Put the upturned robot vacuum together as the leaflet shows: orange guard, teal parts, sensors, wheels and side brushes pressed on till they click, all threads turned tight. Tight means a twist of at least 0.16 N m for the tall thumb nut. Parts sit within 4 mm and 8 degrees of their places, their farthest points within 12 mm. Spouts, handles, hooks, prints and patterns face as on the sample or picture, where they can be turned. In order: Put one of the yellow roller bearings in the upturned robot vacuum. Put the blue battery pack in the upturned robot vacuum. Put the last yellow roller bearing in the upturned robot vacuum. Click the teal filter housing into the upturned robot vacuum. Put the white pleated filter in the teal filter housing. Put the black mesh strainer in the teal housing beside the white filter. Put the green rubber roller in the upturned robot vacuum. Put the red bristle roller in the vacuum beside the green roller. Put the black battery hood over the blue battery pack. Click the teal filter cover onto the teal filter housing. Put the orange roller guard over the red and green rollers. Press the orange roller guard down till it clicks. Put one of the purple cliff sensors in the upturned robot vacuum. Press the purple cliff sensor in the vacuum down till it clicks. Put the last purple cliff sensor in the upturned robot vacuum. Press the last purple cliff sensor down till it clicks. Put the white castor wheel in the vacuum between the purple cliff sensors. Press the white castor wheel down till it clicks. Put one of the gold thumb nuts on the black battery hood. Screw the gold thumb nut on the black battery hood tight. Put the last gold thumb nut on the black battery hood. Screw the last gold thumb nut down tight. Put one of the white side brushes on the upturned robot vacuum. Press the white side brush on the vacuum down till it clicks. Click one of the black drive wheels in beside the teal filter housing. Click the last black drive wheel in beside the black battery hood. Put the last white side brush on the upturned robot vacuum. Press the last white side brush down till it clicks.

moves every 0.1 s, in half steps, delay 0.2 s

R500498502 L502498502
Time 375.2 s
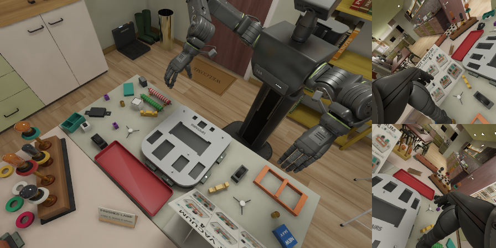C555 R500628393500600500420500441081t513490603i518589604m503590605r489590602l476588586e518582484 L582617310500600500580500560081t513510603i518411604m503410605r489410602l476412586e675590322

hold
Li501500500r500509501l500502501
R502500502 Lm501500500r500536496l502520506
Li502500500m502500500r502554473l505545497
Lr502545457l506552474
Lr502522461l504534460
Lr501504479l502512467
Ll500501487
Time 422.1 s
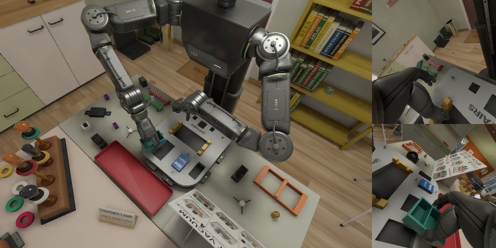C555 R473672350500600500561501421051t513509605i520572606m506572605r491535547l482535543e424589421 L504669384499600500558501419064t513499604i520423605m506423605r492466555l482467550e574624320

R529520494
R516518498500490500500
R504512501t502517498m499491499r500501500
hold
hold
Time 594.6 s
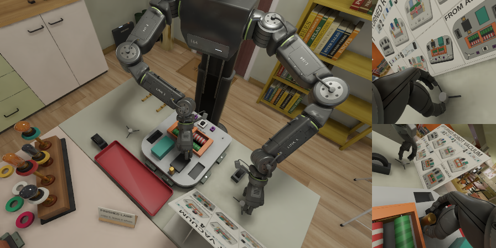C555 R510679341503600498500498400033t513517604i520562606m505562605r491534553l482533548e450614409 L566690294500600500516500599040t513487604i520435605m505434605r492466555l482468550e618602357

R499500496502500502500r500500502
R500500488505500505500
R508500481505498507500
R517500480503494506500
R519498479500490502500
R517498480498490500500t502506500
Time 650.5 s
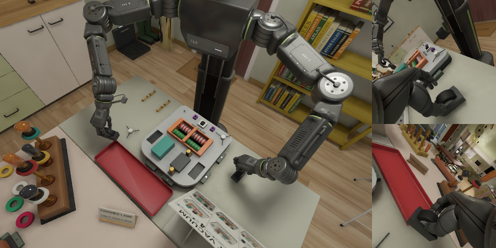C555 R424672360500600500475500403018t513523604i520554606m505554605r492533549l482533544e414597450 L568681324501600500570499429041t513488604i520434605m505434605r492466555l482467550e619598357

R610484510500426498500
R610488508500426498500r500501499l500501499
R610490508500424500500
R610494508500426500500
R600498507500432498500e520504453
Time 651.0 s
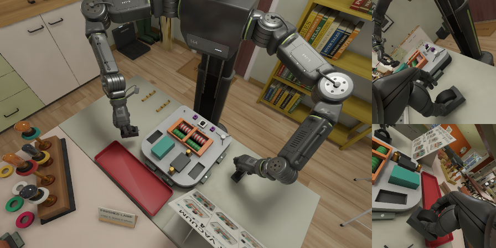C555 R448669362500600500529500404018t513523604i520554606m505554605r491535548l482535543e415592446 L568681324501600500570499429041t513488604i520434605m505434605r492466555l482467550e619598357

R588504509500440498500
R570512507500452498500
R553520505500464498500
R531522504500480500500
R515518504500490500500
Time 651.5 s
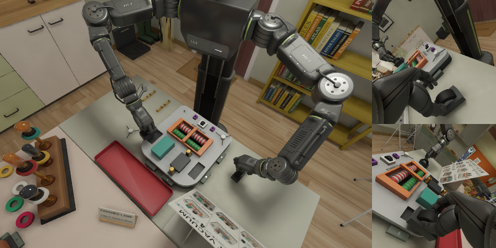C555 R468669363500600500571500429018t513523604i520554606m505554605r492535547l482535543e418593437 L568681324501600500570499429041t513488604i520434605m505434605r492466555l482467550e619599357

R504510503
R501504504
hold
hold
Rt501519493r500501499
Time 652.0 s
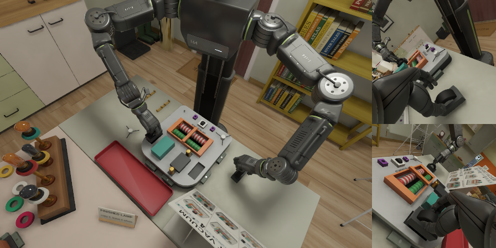C555 R472673363500600500577500436018t513523604i520554606m505554605r492535547l482535543e420596434 L568681324501600500570499429041t513488604i520434605m505434605r492466555l482467550e619599357

R500498502500500498500
R498500502499500492500
R497502504498498488500
R497506504498498488500
R499508504
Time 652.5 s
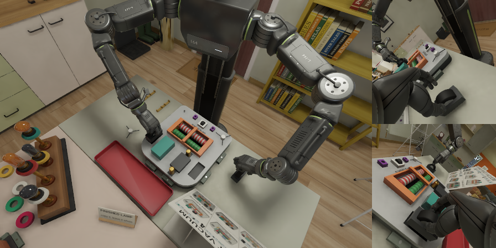C555 R472673363502600500577498436018t512523604i520553606m505554605r492536547l482535543e420597435 L568681324501600500570500429041t513488604i520434605m505434605r492466555l482467550e619599357

R500510502
R500512502
R500512502
R501512504
R501512504
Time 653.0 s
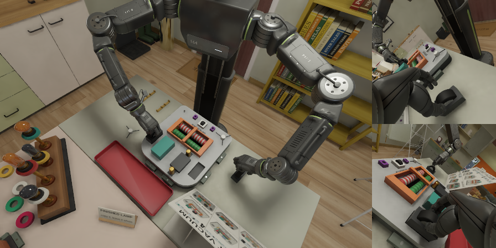C555 R472676363506600500578495437018t512523604i520553606m505554605r492536547l482535543e420601437 L568681324501600500570499429041t513488604i520434605m505434605r492466555l482467550e619599357

R501512504
R500512502
R500512502
R500512502
Re503500496
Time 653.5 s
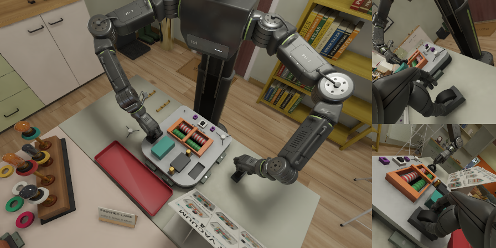C555 R472679363506600500578495437018t512523604i520553606m505554605r492536547l482535543e420603436 L568681324501600500570499429041t513488604i520434605m505434605r492466555l482467550e619599357

hold
hold
hold
R498502502
R498506502t503529489i498484494m500486494r500500501
R498512502t505537482i497479491m499482491
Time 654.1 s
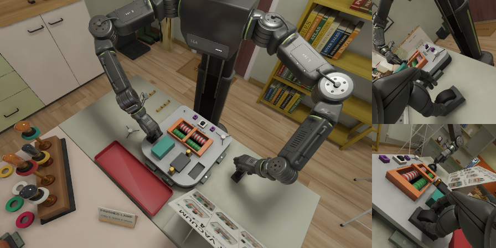C555 R472680363506600499578495437018t512523604i520553606m505554605r492536547l482535543e421604436 L568681324501600500570499429041t513488604i520434605m505434605r492466555l482467550e619598357

R501520504t505537481m499481490
R501524504t505538480
R499528504i496479491m502482492r500500499 L498500500
R498530502
R498526502
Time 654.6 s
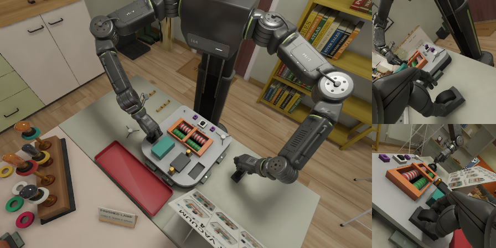C555 R472681363506600499577494437017t512524604i521553605m504553604r492536548l482535543e421604436 L568681325500600500570499429041t513488604i520434605m505434605r492466555l482467550e618598357

R498510502
R499494504
R499492504
hold
hold
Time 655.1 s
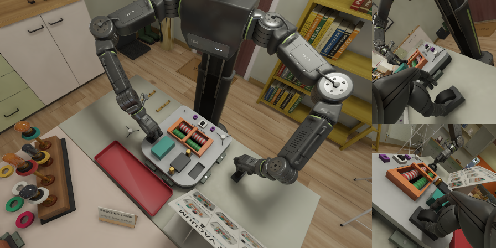C555 R472681363506600500578495437016t512523604i522552605m499552605r492536547l482535543e421605436 L568681324501600500570500429041t513488604i520434605m505434605r492466555l482467550e618599356

hold
Ri495480491m505482490
Rt504531487i496485494m505485492 L499502504t500496500i500503500m500503500
R498496502t501511497i498495498m502495498 L499516504t500494500i500505500m500505500
Rt500499500i500501500m499500500 L499532504500502502500i500505500
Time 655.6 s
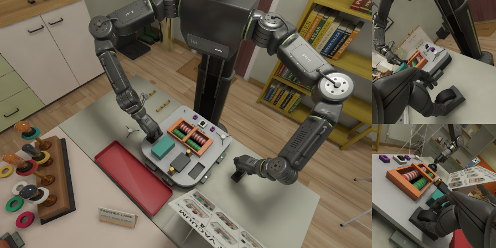C555 R472681363506600500578495437016t512523604i522552605m499552605r492536547l482535543e421604436 L568681324501600500570500429041t513488604i520434605m505434605r492466555l482467550e619598357

R501496504t499499500m497501500 L499536504t500495500i500505500m500505500
R501494504t499498500i501501500m499501500 L499530504t500496500i500505500m500505500
R498490502t500498500i500502500m499502500 L500516502t500496500i500505500m500505500
R498484502t500496500i499506500m500506500r500500501l500499502 Lt500496500i500505500m500505500
R495466505500496500500t500491500i499511500m502511500r500499503l500499503 Lt500496500i500505500m500505500
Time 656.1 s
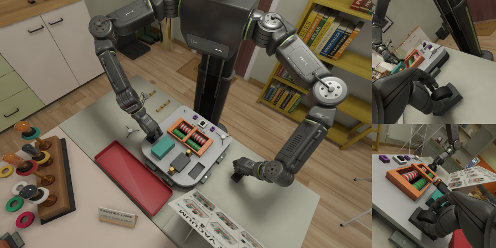C555 R472680363506600500578495437022t512521604i522555606m499555606r492536547l482535543e421604436 L568687324500600500569500428026t513480604i520441605m505442605r492466555l482467550e616602356

R489450508500490502500t500493500i499509500m504509500r500498506l501498505e491474507 Lt500501500i500505500m500505500
R464448517501472504500i499505500l500499503e488484518 Lt500500499i500502500m500501500
R441458526501454504500m503501499l500500503e489496522 Lt501492498i500503499m500503499r500500499
R420482535499438504500m503500499r500500502l500500502e493514521 Lt501483496i499505498m500505498r500500497l500500498
R412506538498430502500r500500502e501522508 Lt502479494i499508497m499508496l501500498
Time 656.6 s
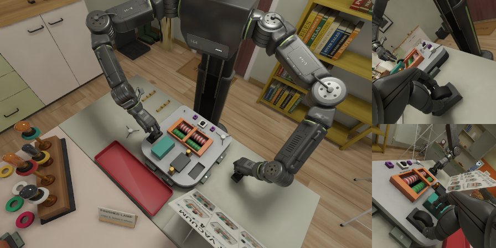C555 R468672365504600500583496445040t512513604i521565606m503565606r492534552l482533547e419600438 L568688324500600500569500428021t513480604i520446606m505446605r492466555l482467550e616602356

R410540540498430502500e511534491 L496490503
R414564537499430504500r500500502l500500501e519536479 L492480503t502481494i499510497m499510496r500500498l501499498
R422574536499436504500 L476466503500498500500r500500498
R432572533499444504500 L454454502500496500500r500500498l500500498e486480488
R445560527501456504500l501499501 L428442501500494500500m500509496r500500498l500500498e473472481
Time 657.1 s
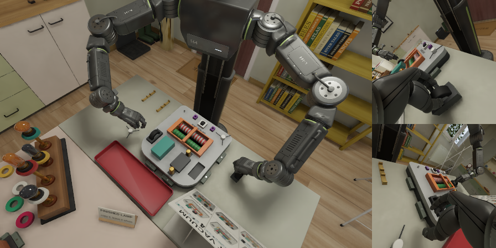C555 R449677372502600500600498491040t512513604i520565606m505565605r492534555l482533549e419605440 L567686324500600500569500428017t513476604i520447605m505447605r492466552l483467547e616602356

R458550522501466504500 L405434502500494500500
R474536514500480502500 L395430502500494500500r500500498l500500498
R487526508498490502500 L391432502500494500500
L385448501500494500500
L381470501500492500500i498509497r499499499l500499499e422496474
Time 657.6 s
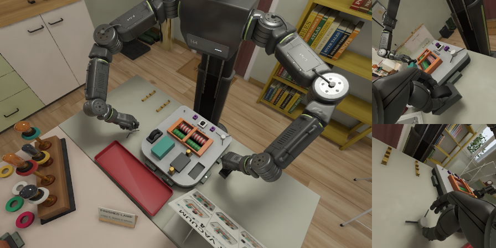C555 R439689376501600500598499519040t512513604i520565606m505565605r492534556l482532550e424611435 L550674324500600500572500431017t513477604i520447605m505447605r492466549l482467544e612596353

L385490501500492502500e414506475
L397500501e415508479
L420510502500494502500
L442518502r500499499l500499499
L466520502
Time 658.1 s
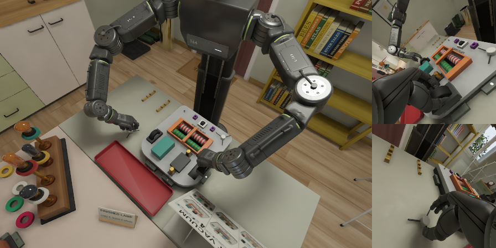C555 R439690376500600499598500520040t512513604i520565606m505565605r492534556l482532550e424612434 L525669323500600501575500434017t513477604i520447605m505447605r491465548l482466543e597595348

L484518502
L496510503
L502504502498500500500
hold
hold
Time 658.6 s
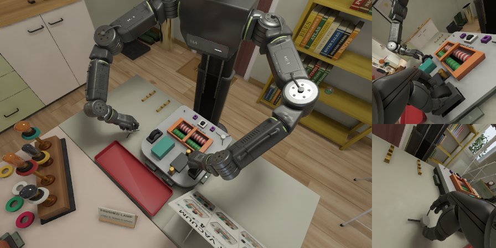C555 R439690376500600499598500520040t512513604i520565606m505565605r492534556l482532550e424612434 L519673324500600501576501436017t513477604i520447605m505447605r491465547l482465543e589598347

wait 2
L501500504
L500502502500498498500
L500506502
L502508502
L503512504
L503512504
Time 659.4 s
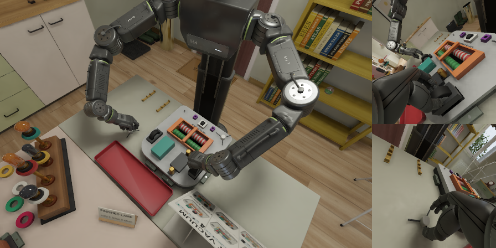C555 R439690376500600499598500520040t512513604i520565606m505565605r492534556l482532550e424612434 L519674323501600500577500436017t513477604i520447605m505447605r491465547l482465543e589598347

L500512502
L500512502
L500512502
L501512504
L500512502
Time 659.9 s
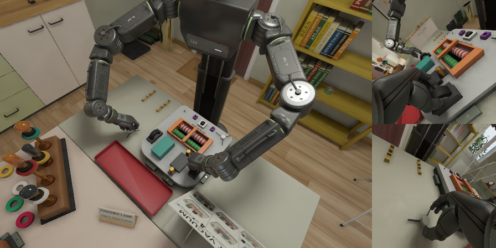C555 R439690376500600499598500520040t512513604i520565606m505565605r492534556l482532550e424612434 L519677323501600500577499436017t513477604i520447605m505447605r491465547l482465543e588600347

L500512502
L502510502
L503506504
hold
hold
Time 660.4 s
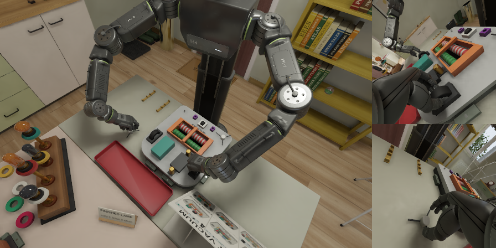C555 R439690376500600499598500520040t512513604i520565606m505565605r492534556l482532550e424612434 L519680323501600500577499436017t513477604i520447605m505447605r491465547l482465543e587602347

hold
L500504502t503471488i498514495m499513494r500499500l500500501
L500508502t504463481i497519492m499518491
L500514502t505462480
L502522502i497520491m498519490
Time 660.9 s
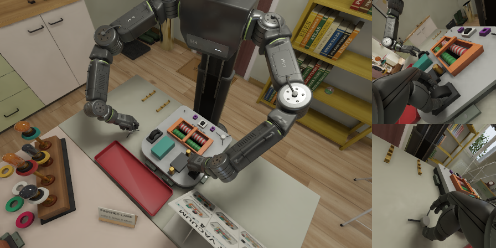C555 R439690376500600499598500520040t512513604i520565606m505565605r492534556l482532550e424612434 L519680324501600500577499436017t513476604i520447605m505447605r491464547l482465543e587602347

L502528502i498520492l500500499
L502532502
L500532500
L502528502
L504512501e494500499
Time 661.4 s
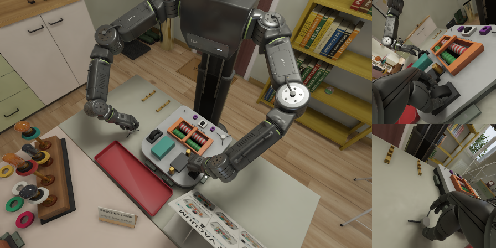C555 R439690377500600499598500520040t512513604i520565606m505565605r492534556l482532550e425613434 L519681323500600500577500436017t514477604i521448605m508448604r491464547l481465543e586604347

L504496501t504460479m496517492
L504494501
L504496503
R503498504500500500500
hold
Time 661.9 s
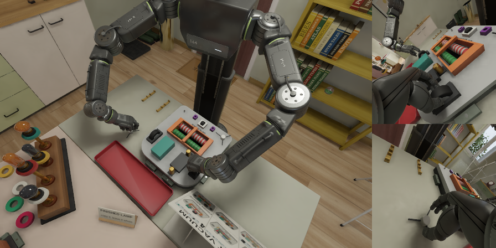C555 R439690376500600500598500520040t512513604i520565606m505565605r492534556l482532550e425613434 L519680323501600500577499436016t514476604i522448605m509448604r491464547l481465542e586602347

R503498504
hold
R504502503
R504510503502500500500
R504520503 Lt504462480m495519490
R504526503
R502524502
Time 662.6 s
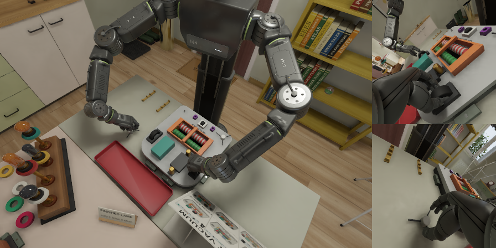C555 R439691376500600500598500520040t512513604i520565606m505565605r492534556l482532550e425613434 L519680323501600500577499436016t514476604i522448605m509448605r491464547l481465542e587602347

R502516502
hold
R503502504
hold
hold
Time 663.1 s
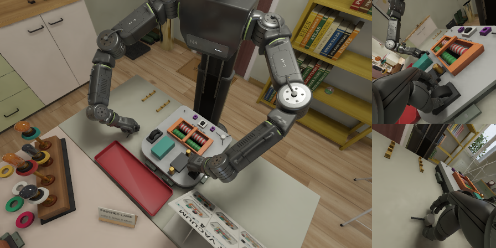C555 R439695376500600501598500520040t512513604i520565606m505565605r492534556l482532550e427616432 L519680323501600500577499436016t513476604i522448605m508448605r491464547l481465542e587602347

hold
Rt500505500i499494499m500495500 Lt502479493i497510497m497510496
L503498504t500499500i500501500m500501500
Rt500505500i500494500 Lt500501500i500499500m501499500
Rt500504500i500496500m500496500 L502496502t500501500i501499500m501498500
Rt500504500i500496500m500496500 L502492502t500501499i500498499m501498499
Rt500504500i500495500m500496500 L502484502t500502500i500497500m500498500
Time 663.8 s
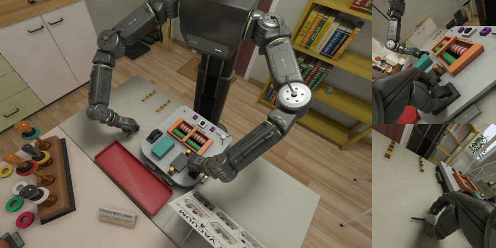C555 R439696377500600501598500520031t512517604i520560605m505561605r492534556l482532550e427616433 L519680323501600500577499436020t513479605i521447606m508447605r491464547l481465542e587602347

Rt500504500i500496500m500496500 L502474502t500506500i500491500m499492500r500502502l501501503
Rt500504500i500496500m500496500 L500466502t500505500i499492500r500501503l500501502
Rt500504500i500495500m500496500 L500460502i499495500m498495500r500502506l501502505
R500498502t500504500i500495500m500496500 L501460504t500501500m498498500l500501502
R502490502t500499500i500501500m500495500 L503460504i499500500r500500503
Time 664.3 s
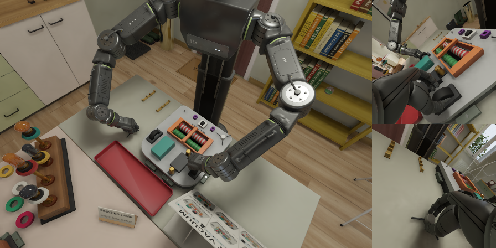C555 R440696377500600501598500520020t513522605i520554605m505555605r492534556l482532550e427616433 L520676323501600500577499436032t513483604i522439605m508439605r492465549l482466544e588600347

R507480505t501505498i499499499m500499499 L502464502r500500502l500500501
R526468511t501510497i499497498m500498498r500500498l500500498 L500476502t500499500r500500502
R547460520498498500500t501511497 L500486502
R574452529500494500500t500509498i500496499m500497499r500500497l501500498e473464528 Ll501500501
R594446538500492500500i499495499m500496499l501500498 Lr500500501l501500501
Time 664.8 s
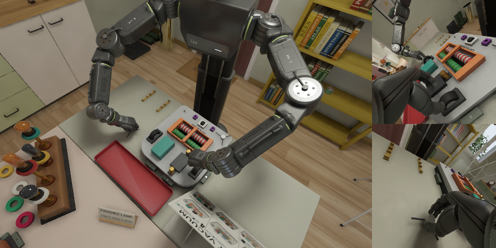C555 R441693377500600501598500520017t513523604i520552605m505553605r492534555l482532550e425614434 L520669323501600500577499436034t513484604i520438605m506438605r492466554l482467547e591596347

R606442543500492498500t501510498i499494499m500495499r500500498 Ll500500501
R611444544500494498500t501511497i499493498m499494498r500500498l500500498 Ll500500501
R613448544500494498500i499494498r500500498l500500498 Ll500500502
R615456545502492498500r500500498e497480494
R617466547502492498500r500500498l500500498
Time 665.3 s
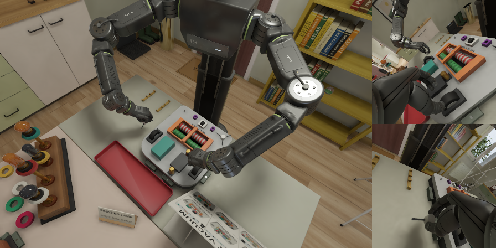C555 R460682384499600500597501524016t512524604i520552605m506553605r492534552l483533547e419607440 L520668323501600500577499436034t513484604i520438605m506438605r492466556l482467549e591596347

R619472549502492498500
R621476547500492498500r500501498l500501498
R619480547500492498500
R611490544500492498500e526504454
R598500540
